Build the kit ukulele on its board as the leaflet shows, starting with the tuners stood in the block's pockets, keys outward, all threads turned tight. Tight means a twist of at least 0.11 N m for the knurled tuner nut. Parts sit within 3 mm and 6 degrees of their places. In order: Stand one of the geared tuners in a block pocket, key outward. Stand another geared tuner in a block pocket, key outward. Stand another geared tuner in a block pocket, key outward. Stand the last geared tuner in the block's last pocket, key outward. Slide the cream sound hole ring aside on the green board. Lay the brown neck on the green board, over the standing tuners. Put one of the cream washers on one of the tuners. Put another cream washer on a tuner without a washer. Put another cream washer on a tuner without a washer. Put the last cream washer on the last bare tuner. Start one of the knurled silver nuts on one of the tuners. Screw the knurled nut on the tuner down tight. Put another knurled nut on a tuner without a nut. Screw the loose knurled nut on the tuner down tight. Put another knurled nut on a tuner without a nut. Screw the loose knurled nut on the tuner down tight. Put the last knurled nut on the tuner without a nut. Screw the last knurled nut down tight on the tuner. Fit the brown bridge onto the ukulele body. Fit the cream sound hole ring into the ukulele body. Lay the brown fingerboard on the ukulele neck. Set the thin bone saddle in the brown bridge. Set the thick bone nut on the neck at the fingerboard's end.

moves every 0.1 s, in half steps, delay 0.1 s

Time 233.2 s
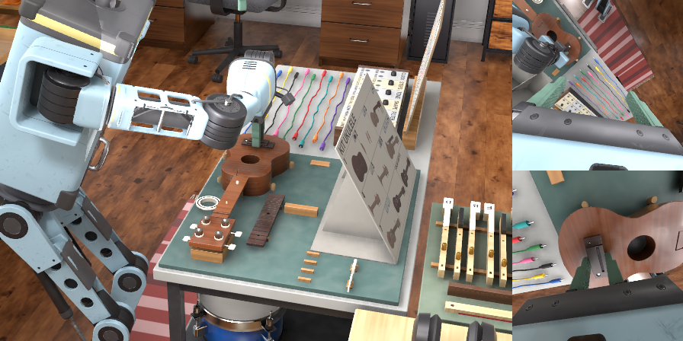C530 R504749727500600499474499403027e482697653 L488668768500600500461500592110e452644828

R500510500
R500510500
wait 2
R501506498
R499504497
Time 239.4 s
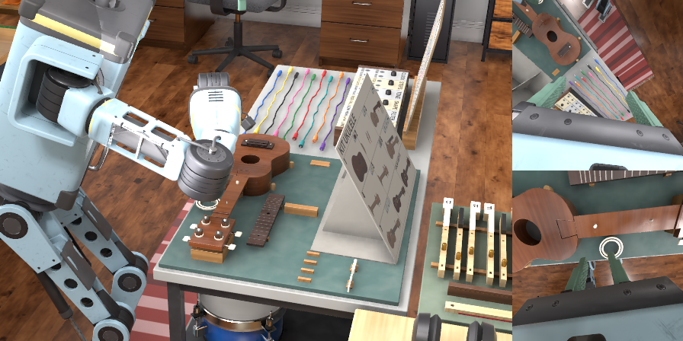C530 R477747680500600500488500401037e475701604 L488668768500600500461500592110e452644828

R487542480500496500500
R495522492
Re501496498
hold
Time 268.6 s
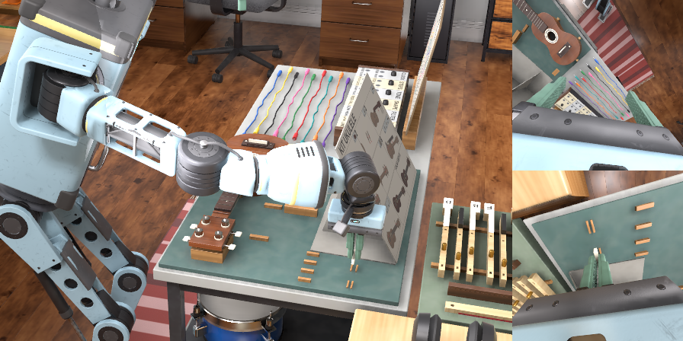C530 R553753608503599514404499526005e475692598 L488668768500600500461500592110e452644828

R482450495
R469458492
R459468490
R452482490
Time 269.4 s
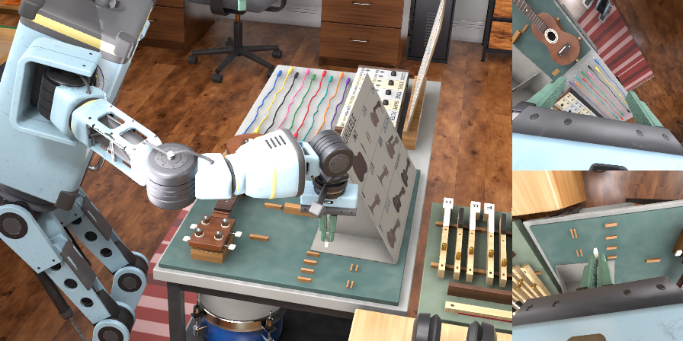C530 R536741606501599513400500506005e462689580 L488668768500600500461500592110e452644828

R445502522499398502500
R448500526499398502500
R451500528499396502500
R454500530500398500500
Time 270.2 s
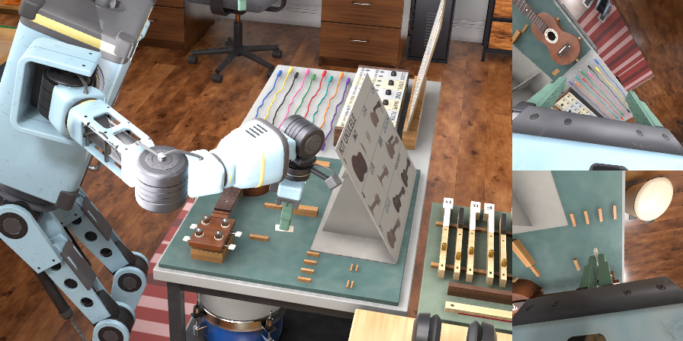C530 R515741617486599499490498400005e458688575 L488668768500600500461500592110e452644828

R459500533500398500500e498492496
R459500533502398501500e498490496
R460500532501398503500e498494499
R461500534499398502500e498496499
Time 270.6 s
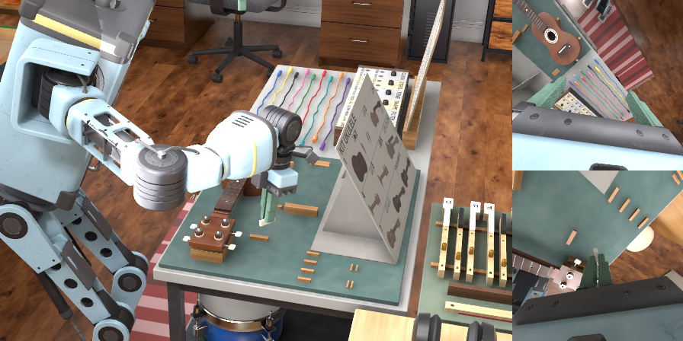C530 R506741624490599490563499422005e457687575 L488668768500600500461500592110e452644828

R461500534500396500500
R461500534499398502500
R463500535499398502500
R462500537501396503500
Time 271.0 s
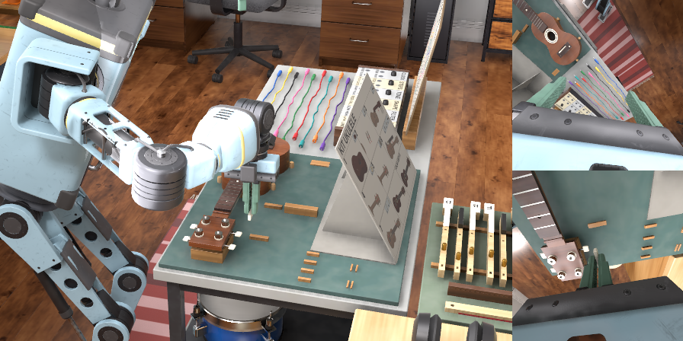C530 R497741631499599485599499489005e457686574 L488668768500600500461500592110e452643828

R462500537501398503500
R462502537500398500500e498492496
R461504539500398500500
R462508537501402503500
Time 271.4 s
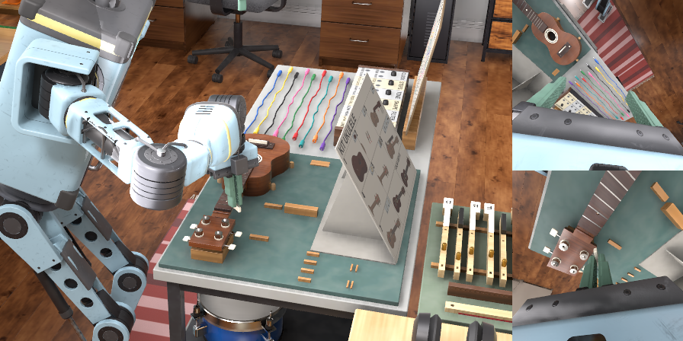C530 R489742639509599488579500561005e457686574 L488668768500600500461500592110e452644828

R466512535501408503500
R476514523499430502500
R485512512500456500500
R494508506502478501500
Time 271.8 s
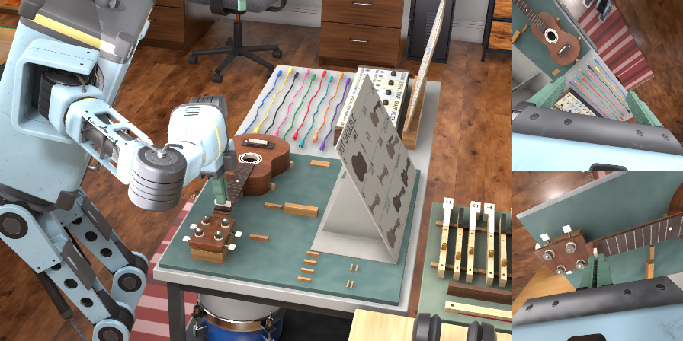C530 R483744645513599495531501595005e456686574 L488668768500600500461500592110e452644828

hold
hold
hold
R500508500
R500514500
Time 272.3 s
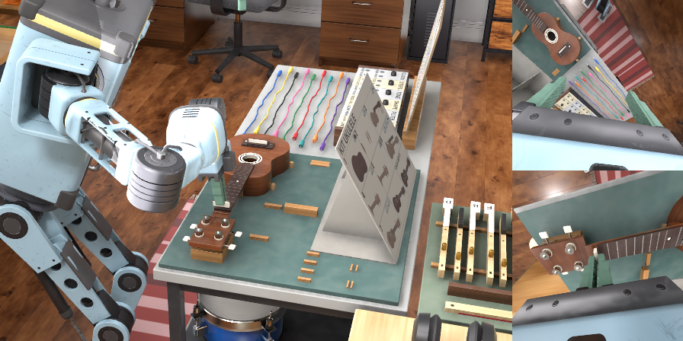C530 R482745646512599496525501597005e456687573 L488668768500600500461500592110e452644828

R502514501
R502510501
R499510502
R497512501
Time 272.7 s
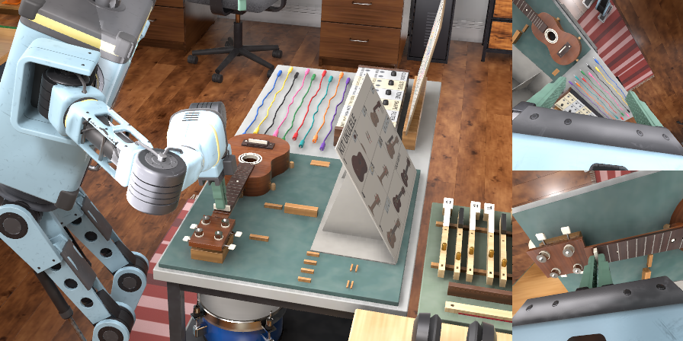C530 R482747646512599496526501597005e456688574 L488668768500600500461500592110e452644828

R500508500
hold
hold
R500502500500500500510
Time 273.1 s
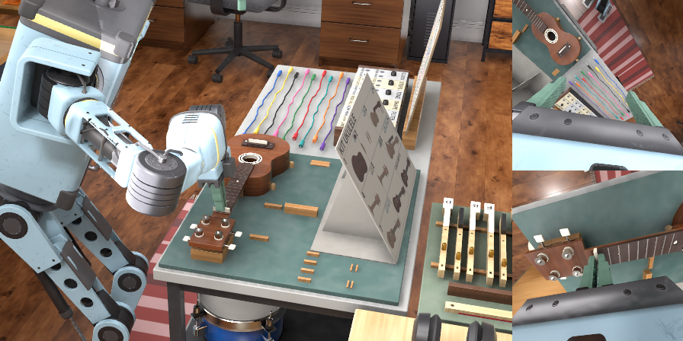C530 R482749646513599496526501597005e455689574 L488668768500600500461500592110e452644828

hold
R500502500
hold
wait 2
R506466506499500502535e513478506
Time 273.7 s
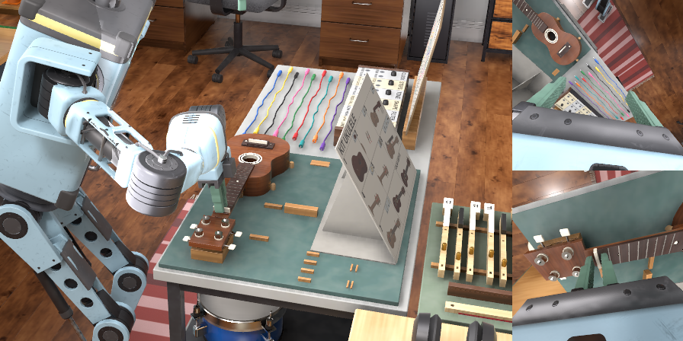C530 R482749646513599496526501597015e455689574 L488668768500600500461500592110e452644828

R512428515501500503500e523460512
R525406535501500506500e543452530
R538404551502500508500
R545402560502500511500
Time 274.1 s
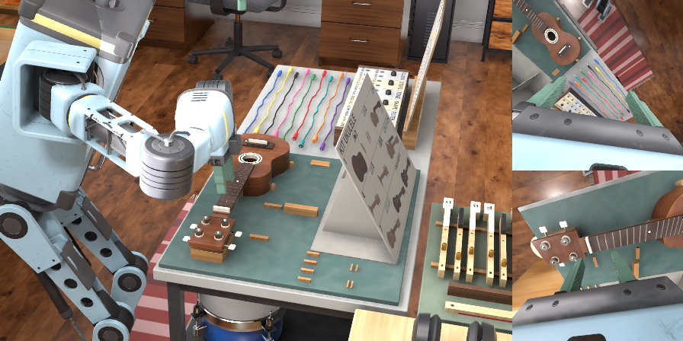C530 R486734651510599496526501597050e460682577 L488668768500600500461500592110e452644828

R545402560502500511500
R544404557503500509500
R539412554505500508500
R529434540501500506500
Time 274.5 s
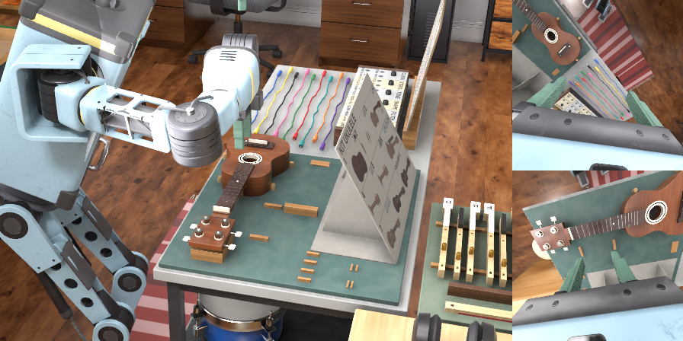C530 R495713664502600499526501597050e472672590 L488668768500600500461500592110e452644828

R520458525501500503500e515462531
R510482511e504474512
Re499488502
hold
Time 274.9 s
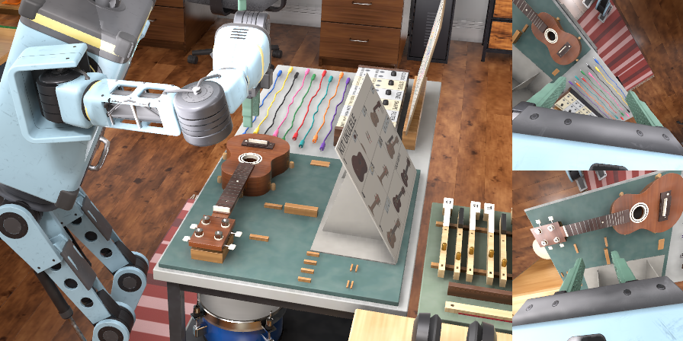C530 R499705669500600499526501597050e476665597 L488668768500600500461500592110e452644828

hold
hold
hold
R491528463500500500482
R484558425
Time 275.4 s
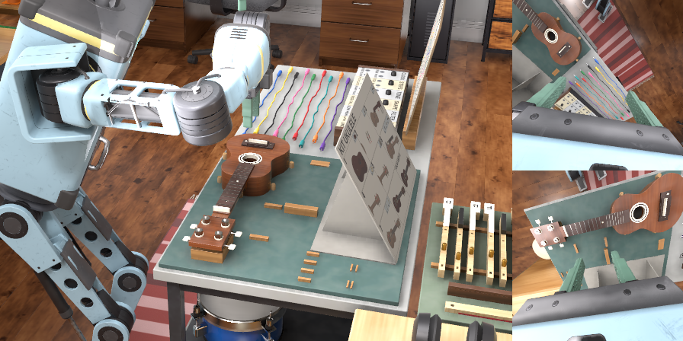C530 R499705669500600499526501597050e476665597 L488668768500600500461500592110e452643828

R481572409
R481570411
R480570413
R482568414
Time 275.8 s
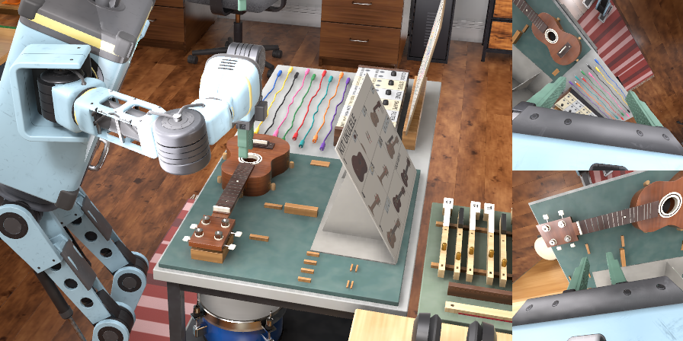C530 R495719651500600500526500597032e465674581 L488668767500600500461500592110e452643828

R483570413
R482570414
R481568416e427512455
R483560423
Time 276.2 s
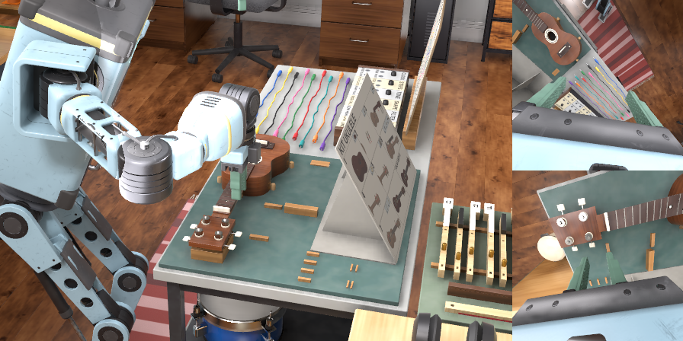C530 R491734632500600500526500597032e450680568 L488668768500600500461500592110e452643829

R488544442
R493530462
R498514482
hold
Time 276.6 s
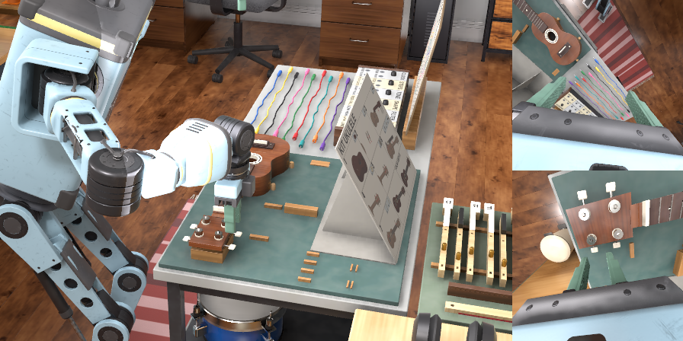C530 R489744619500600500525500597032e438682562 L488668768500600500461500592110e452643829

hold
hold
R507458500
R514416497
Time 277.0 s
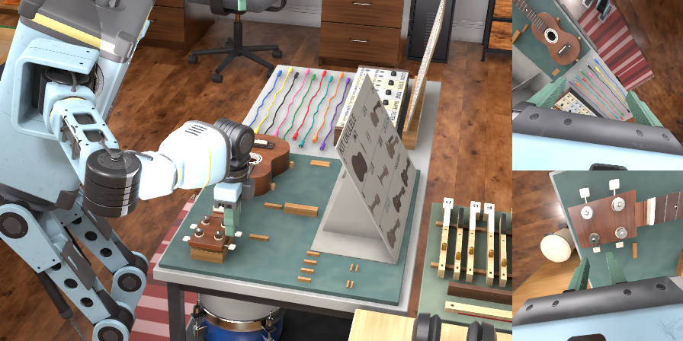C530 R489745619500600500526501597032e438682562 L488668768500600500461500592110e452643828

R515398495
R514402497
R514402497
R514406497e518464509
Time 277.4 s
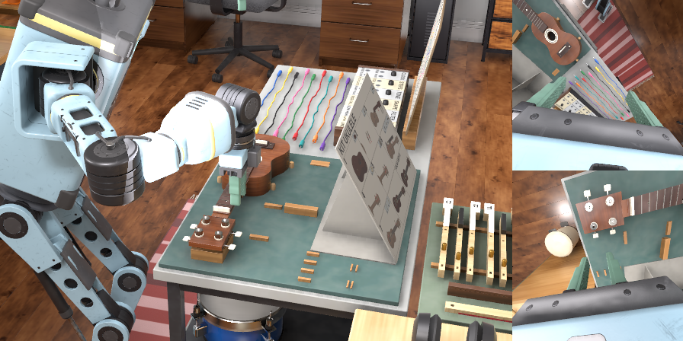C530 R492722618500600500526500597032e439676562 L488668768500600500461500592110e452643828

R509442497
hold
R500500500
hold
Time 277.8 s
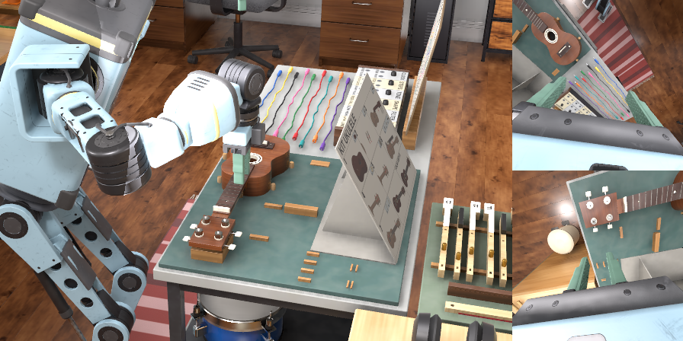C530 R494712617500600500526500597032e441671563 L488668768500600500461500592110e452644828

hold
hold
hold
hold
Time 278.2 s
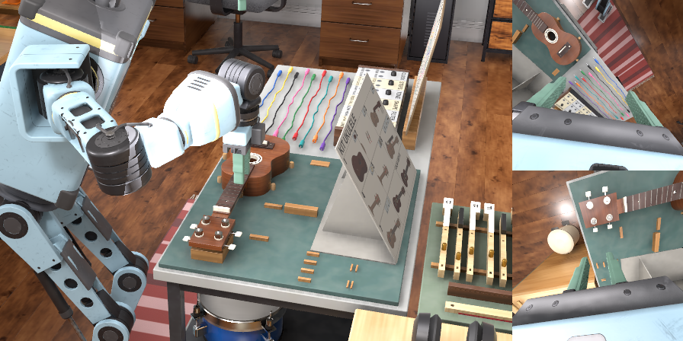C530 R494712618500600500526501597032e441671563 L488668768500600500461500592110e452643828

hold
hold
hold
hold
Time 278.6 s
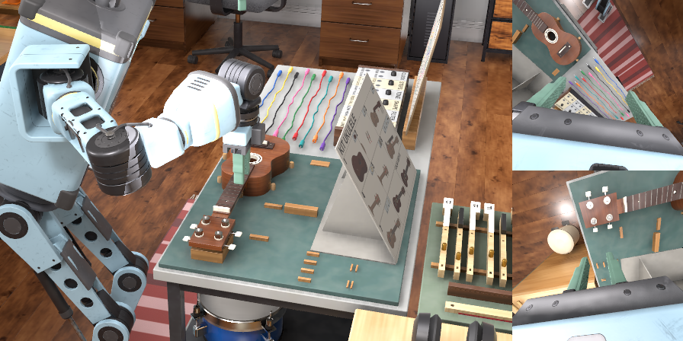C530 R494712618500600500526501597032e441671563 L488668768500600500461500592110e452643828

done
